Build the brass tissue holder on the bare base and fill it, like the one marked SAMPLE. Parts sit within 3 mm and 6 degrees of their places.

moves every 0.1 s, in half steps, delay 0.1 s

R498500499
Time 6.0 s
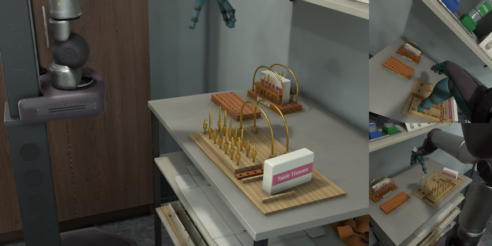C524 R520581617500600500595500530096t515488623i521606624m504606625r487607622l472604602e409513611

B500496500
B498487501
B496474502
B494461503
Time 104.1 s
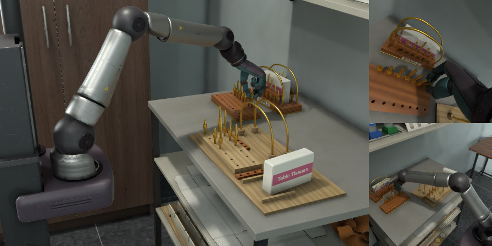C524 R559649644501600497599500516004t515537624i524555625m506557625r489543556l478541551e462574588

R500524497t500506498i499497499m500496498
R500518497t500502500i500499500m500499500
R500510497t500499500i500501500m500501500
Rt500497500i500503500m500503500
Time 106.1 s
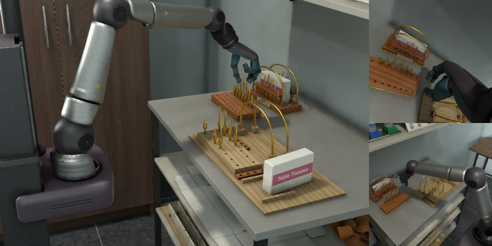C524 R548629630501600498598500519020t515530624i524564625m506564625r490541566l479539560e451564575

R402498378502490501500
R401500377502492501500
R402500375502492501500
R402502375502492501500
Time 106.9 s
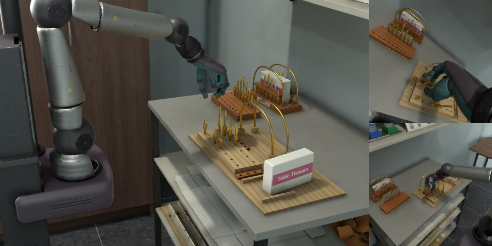C524 R519629594501600500596499528020t515529624i524564625m506564625r490540566l479539560e420555543

R480500474
hold
hold
hold
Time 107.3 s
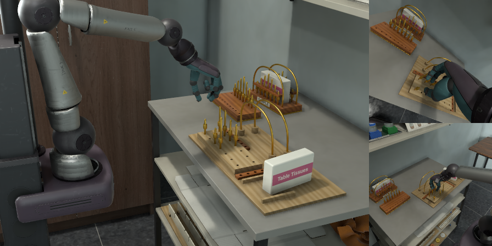C524 R515629589500600500596500530020t515529624i524564625m506564625r490540566l479539560e414556538

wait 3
R500500500
hold
hold
R500518500
R500540500
R501578498502500501500
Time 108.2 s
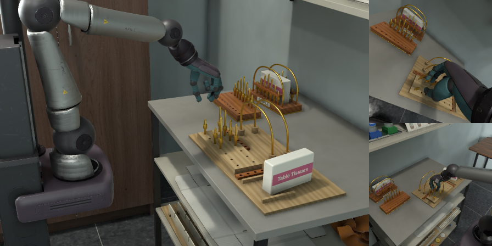C524 R516630590500600500596500530020t515529624i524564625m506564625r490540566l479539560e414556538

R501604498
R500608497
R498592499t500504500i500496500m501495500
R497562498
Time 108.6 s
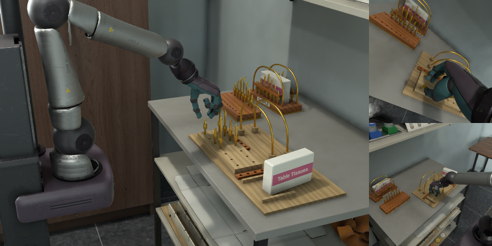C524 R516645590499600500596501530019t515530624i524564625m506564625r490540566l479539560e418555542

R498536499t500504500i500496500m500495500
R500516497t500504500i500495500m500495500
Rt500504500m500495500
Rt500502500i500495500m500497500
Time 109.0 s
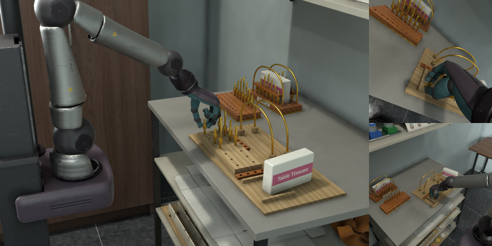C524 R516652590500600500595500530009t515534624i524558625m506558626r490540566l479539560e422555545

Rt500499500i500495500m500500499
Ri500495500m500501499
Rt500503499i499499499m500498499
R498496499t500508498i499499499m500496499r500500499l500500499
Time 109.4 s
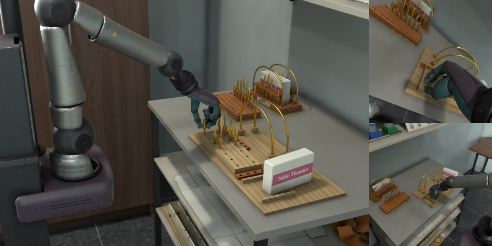C524 R516652590500600500596500530007t515533625i524553626m507558625r490540566l479539560e422555545

R498482499t500509498r500500497l500500497
R499462502t500509498i499498499m499495499
R501432508i499497499m499495498r500500497
R504410521i499496499m499494498r500500497l501501498
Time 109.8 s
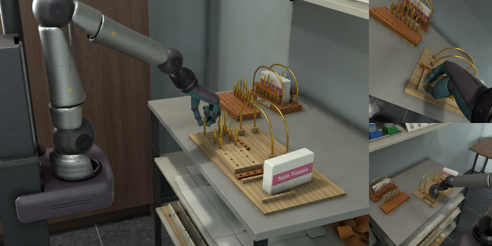C524 R516649590499600500596500530005t516536624i524555625m506557626r490540563l478539557e421555544

R511416554501502498500l501501498
R516438586500504500500m500494497r500500497l501501498
R523468614500506500500t500508497r500501497l500500498
R528490631500506500500
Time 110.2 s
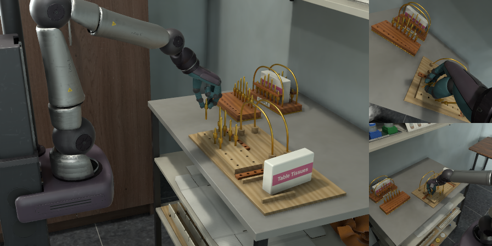C524 R517637598500600500596500528004t515536625i524554625m506556626r490540560l479540555e420555543

R527500638500506500500r500501497l500500498
R527506641501506498500
R527506641501508498500
R527506641501508498500i499498499r500501499l500501498
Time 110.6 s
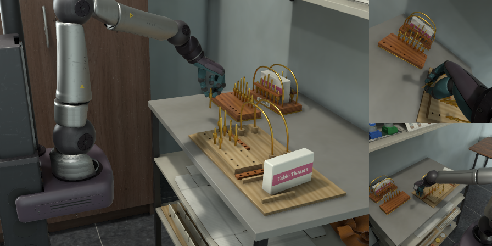C524 R522637620500600500597500525004t516536624i524554625m506556625r490541557l478540552e431555554

R527506641500508500500
R527504641500506500500
R527504641501506498500e553542607
R527504638503506500500
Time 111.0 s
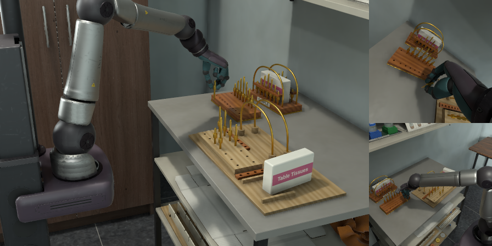C524 R526638642499600500598501521004t516536624i523554625m506556625r490542556l478541551e442559568

R526508632503508500500
R522512621
R518530595501506498500
R512544565
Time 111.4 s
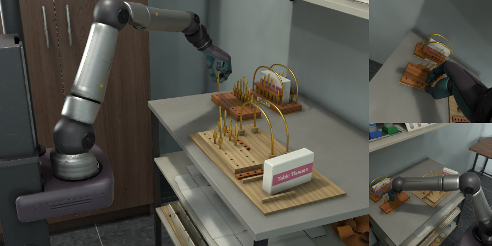C524 R531639663499600500598501517004t516536624i523554625m506556625r490542556l478541551e449567585

R507544533t499508498i500497499m500494497r500501499
R505530514
R500514503
Rt499509497
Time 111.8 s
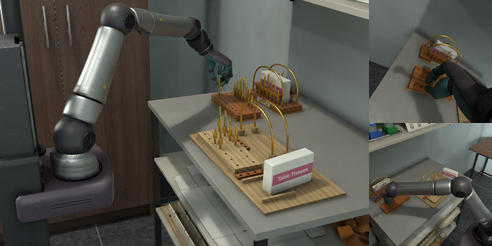C524 R532646669500600500599500516004t515535624i524554625m506556625r490543556l478541551e452573593

hold
hold
Rt499509497m499493497
hold
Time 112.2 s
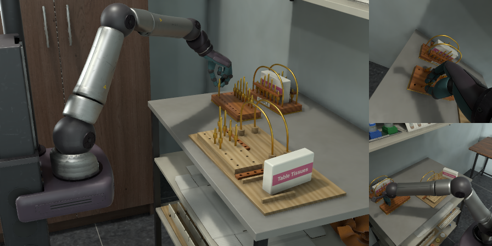C524 R532646669500600500599500516004t515536624i524553625m506556625r490543556l478541551e453573593

Rt499510497
hold
R498496496
Rt500510497m500492496
hold
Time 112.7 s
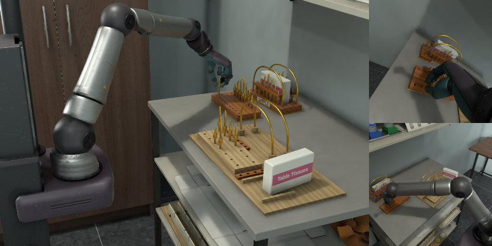C524 R532646669500600501599500516004t515536624i524553625m506556625r490543556l478541551e452573593

hold
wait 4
R501502498501500498500
R502506497502500497500
R502508497
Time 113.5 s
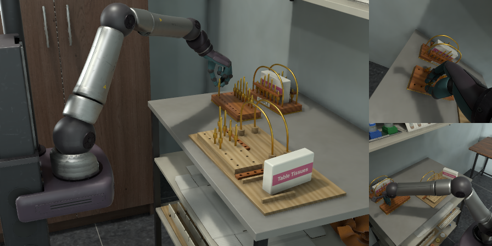C524 R532646669500600501599500516004t515536624i524553625m506556625r490543556l478541551e452573593

R501506498
R501504498501500498500
R501504498
R500504497
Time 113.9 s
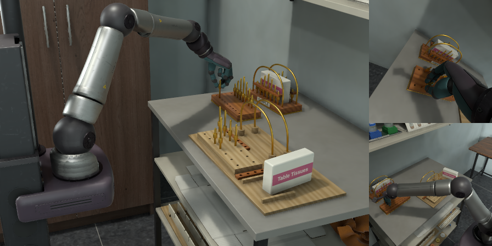C524 R533647669502600501599498516004t515536624i524553625m506556625r490543556l478541551e452573593

R500504497
hold
hold
hold
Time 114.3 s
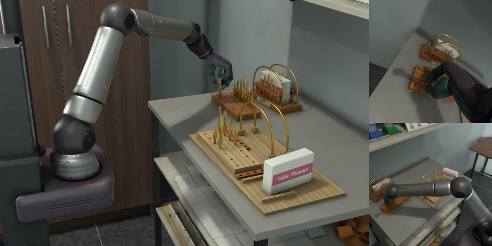C524 R533648669502600502599498516004t515536624i524553625m506556625r490543556l478541551e452573593

hold
R497506498
R497512498
R497520498
R500522497t499507498i499498499m500493497
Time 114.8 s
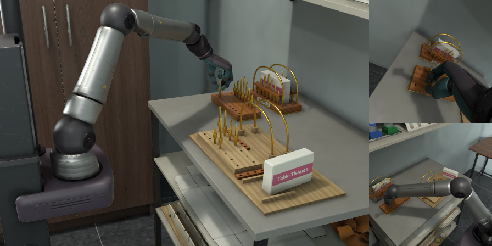C524 R533649669502600502599498516004t515536624i524553625m506556625r490543556l478541551e452573593

R500516497t500502499i500499500m500498499
R500510497t500499500i500501500m500501500
Rt500497500i500504500m500503500
Rt500495500i500506500m500505500
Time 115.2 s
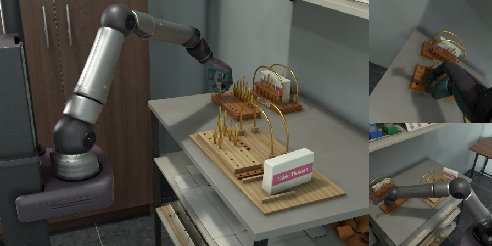C524 R533652669502600502599498516006t515535624i524554625m506557626r490543556l478541551e452574594

Rt500493500i501511500m500507500r500498504l500499504
Rt500496500i500508500r500499503l500499503
Rt500499500m500503500r500498507l501498506
Rr500499504l501499503
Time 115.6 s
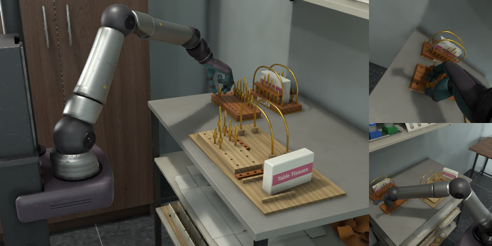C524 R533653669502600502599498516020t515528624i524563625m506564626r490541558l478540553e452574594

R498496499
R500482497r500500502l500500502
R499466492
R501458470500494500500r500500502
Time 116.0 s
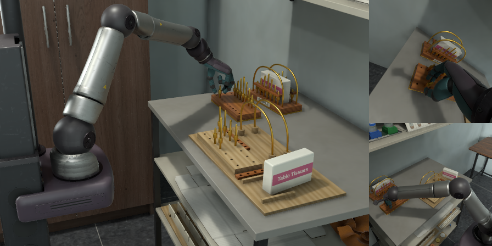C524 R533652669502600501599498516020t515529624i524565625m506565626r490540563l478539557e452574594

R501456443500486500500r500500502l501500502
R502458406498476499500
R505458377498468499500
R505456360500462500500r500500501
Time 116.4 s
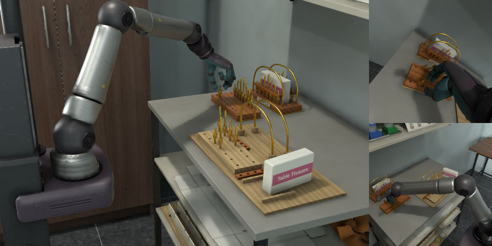C524 R533646662502600501598498522020t515529624i524565625m506565626r490540565l479539559e451569587

R505456350500460500500
R507456348500460500500
R505456347500460500500
R505456347497460500500
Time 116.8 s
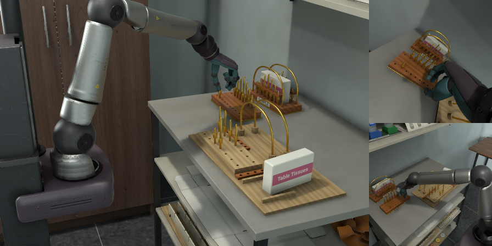C524 R534640640502600501591498541020t515529624i524565625m506565626r490540566l479539560e448561568

R505456347497460500500
R505460347497458500500
R508464347500458500500
R506472345500458500500
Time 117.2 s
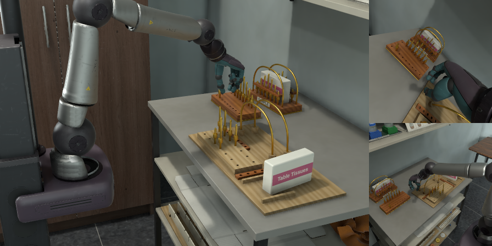C524 R535633617501600501580499559020t515529624i524565625m506565626r490540566l479539560e442557553

R508478344500458500500
R505486344498458499500
R506492345498458499500
R506496355498460499500
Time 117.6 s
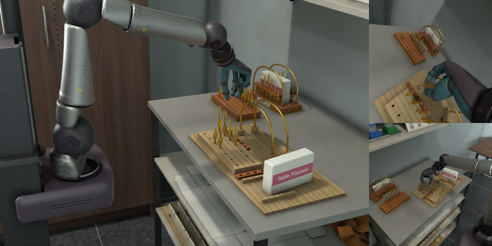C524 R536630593500600501565499576020t515529624i524565625m506565626r490540566l479539560e438556548

R504498371499464502500
R502498406499474502500
R501498443
R501498473
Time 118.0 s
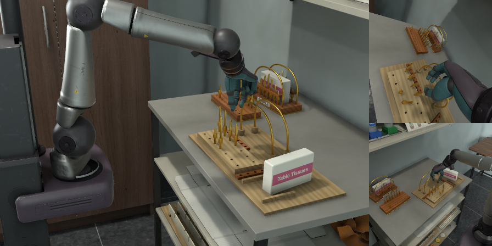C524 R537629572500600500549500587020t515529624i524565625m506565626r490540566l479539560e441557545

hold
R498500496
hold
hold
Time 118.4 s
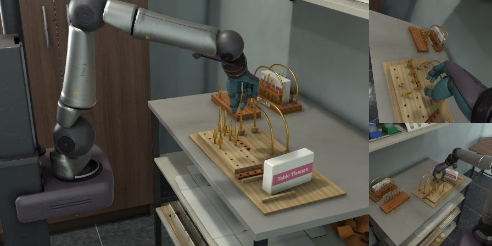C524 R538629569500600500547500588020t515529624i524565625m506565626r490540566l479539560e442557544

hold
hold
R497500500
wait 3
R500518500
R500540500500498500500
R500578500
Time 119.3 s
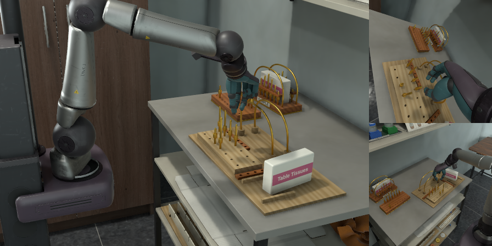C524 R538630569500600500547500588020t515529624i524565625m506565626r490540566l479539560e442557544

R498602499
R498606499
R498590499t500505500i500496500m500495500
R498562499
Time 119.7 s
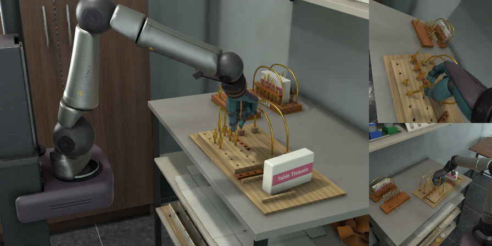C524 R538645569500600500546500589020t515529624i524565625m506565626r490540566l479539560e447558543

R498536499m500494500
Rt500504500i500496500m500494499
Rt500504500i500496500m500494499
Rt500504500i500496500m500495500
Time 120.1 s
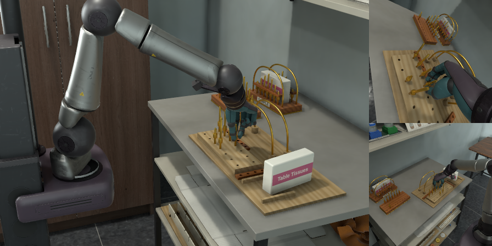C524 R538652569500600500546500589008t515535624i524560625m506557625r490540566l479539560e450559542

Rt500499500i500496500m500501500
Rt500502499i499500500m500500499
Rt500507498i499499499m500498498r500500499l500500499
R497496500t501511497i499498499m500495498r500500497l500500497
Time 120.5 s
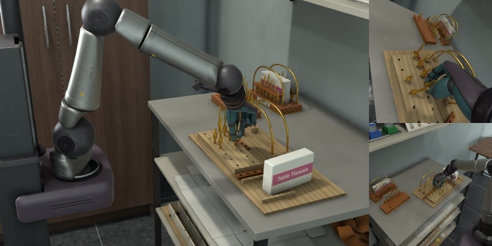C524 R538652569500600500546500589007t515535625i524558625m506556625r490540566l479539560e450559542

R497482500t501509498
R497460500i500496499r500500497l501500497
R498424506500502500500t500507498r500500497l501501498
R498396519500506500500l501501498
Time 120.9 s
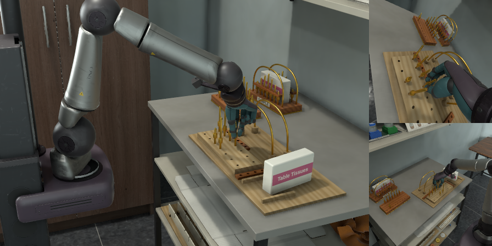C524 R538649569500600500546500589005t516537624i524558625m506556625r490540563l479539556e449559542

R496390550500514500500r500500497l500500498
R495408585500524500500
R493442616500532500500r500500497l500500498
R491474635500538500500
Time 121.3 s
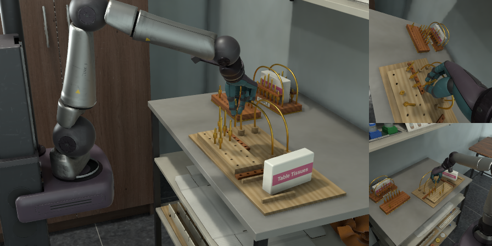C524 R537633577500600499553501585005t516537624i524558625m506555625r491540560l479540554e442557545

R492496643501540498500
R491508648501542498500r499501499l500501499
R493512649501542498500
R493514649503542500500t500509497i499495498l500501499
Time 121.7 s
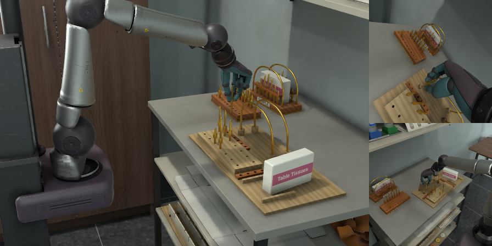C524 R537632599500600499570501571005t516537624i524558625m506555625r490541558l479541552e439556549

R493512649503542500500t500510497i498494498m500495498r500501499l500501499
R493512649503542500500t500507498i499496499m500497499
R492512651501542498500r500501499
R493514649501544498500r500501499
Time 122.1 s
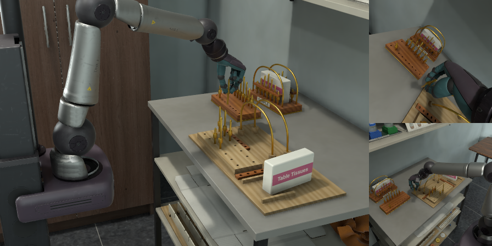C524 R536635623499600500584501554005t515537624i524558625m506555625r490542557l478542551e444557556

R491514648501544498500
R493514646501544498500
R492514641501542498500
R494518632501538498500
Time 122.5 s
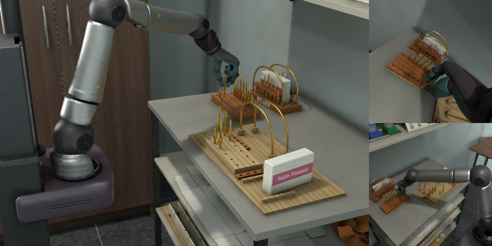C524 R535637646499600500594501534005t515537624i524558626m506556625r490542556l478542551e449562570

R493534603501530498500
R493548573501522498500
R496546540
R496532518
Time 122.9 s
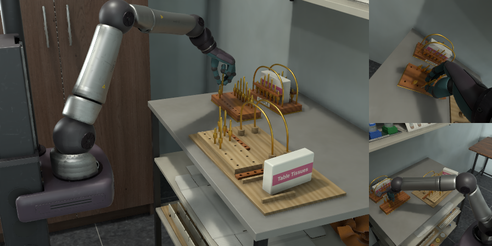C524 R534643663500600500598500518005t515537624i524558626m506556625r490542556l478542551e453569586

R499514504
hold
hold
hold
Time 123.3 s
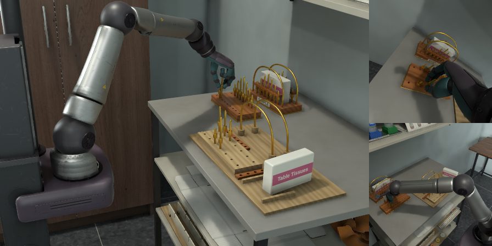C524 R534646664500600500599500517005t515537624i524558626m506556625r490542556l478542551e453571589

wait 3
R501496496
hold
hold
R498498496
hold
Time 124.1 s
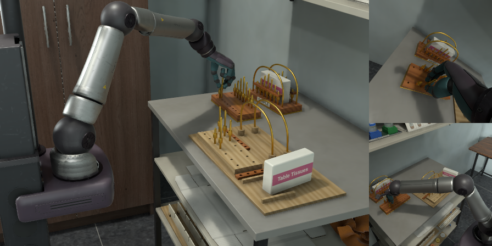C524 R534646664500600500599500517005t515537624i524558626m506556625r490542556l478542551e453571589

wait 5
R500500497501500496500
R498504496505500491500
R498506496506500489500t500506498i499495498
R499506494505500491500
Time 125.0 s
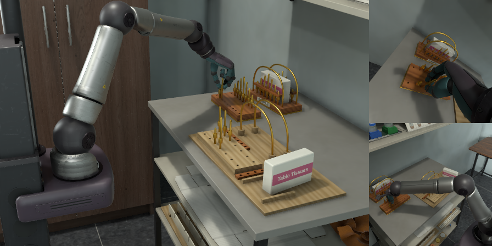C524 R534646664502600501599498517005t515537624i524558626m506556625r490542556l478542551e453571589

R501506496
R500506497
hold
R500504497
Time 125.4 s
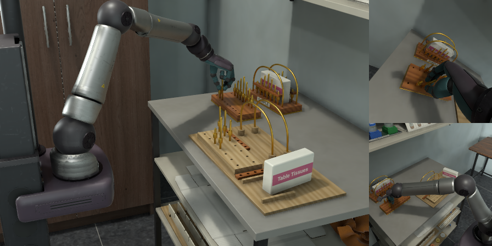C524 R534648664505600503598494517005t515536624i524557625m506555625r490542556l478542551e451570589

R500502497
hold
hold
hold
R498506496
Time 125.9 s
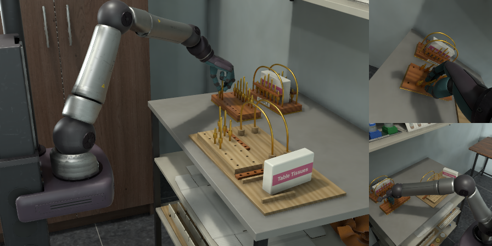C524 R534648663505600502598494517005t515536624i524557625m506555625r490542556l478542551e451570589

R498512496
R498520496
R500522497t500506498i499497499m500498499
R500518497t500502500i500499500m500499500
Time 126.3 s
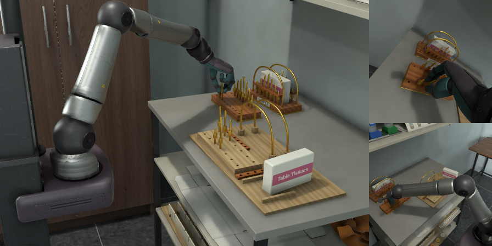C524 R534651663505600502598494517005t515536624i524557625m506555625r490542556l478542551e451571590

Rt500499500i500501500m500501500
R498504499t500497500i500503500m500503500
Rt500495500i500505500m500505500
Rt500493500i500507500m500509500r500500503l501498502
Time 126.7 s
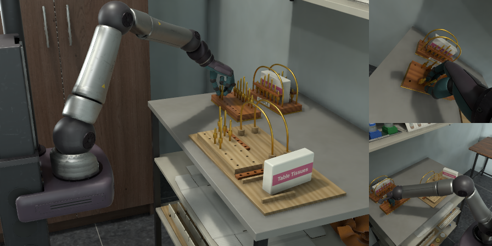C524 R534653663505600502598494516009t515534625i524559625m506557625r490542556l478542551e451571590

Rt500496500i500504500m500507500r500499504l501497503
Rm500504500r500500505l500498505
Rr500500504
Rr500500504l500500503
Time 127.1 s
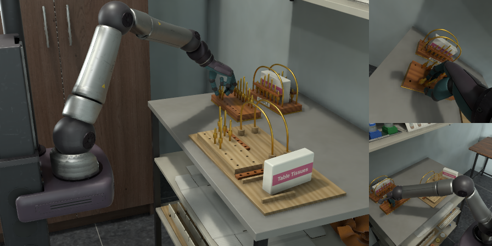C524 R534653663505600502598494516020t515529625i524564625m506565625r490542561l479539555e451571591

hold
Rl501500502
R500488497r500500502
R500472497r500499501l500500502
